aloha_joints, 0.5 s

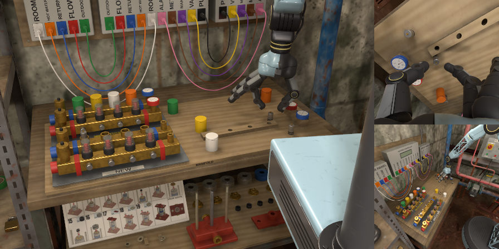R joints -9 53 -11 92 19 36 -83, 788 39 75, 2 5 -100, 33 94 5, 36, tips 0 -31 176, 30 124 157, 0 29 178, -30 125 157. Torso joints 589. Camera -328 396 630, 88 -7 -48, -9 -100 -2
[-0.164, 0.919, -0.184, 1.614, 0.338, 0.621, -1.455, 0.24, 0.000, -0.031, 0.176, 0.030, 0.124, 0.157, 0.000, 0.029, 0.178, -0.030, 0.125, 0.157, 0.589]

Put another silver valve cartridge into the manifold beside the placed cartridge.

[-0.154, 0.959, -0.169, 1.603, 0.340, 0.589, -1.457, 0.14, 0.000, -0.022, 0.176, 0.030, 0.124, 0.158, 0.000, 0.021, 0.178, -0.030, 0.125, 0.156, 0.589]
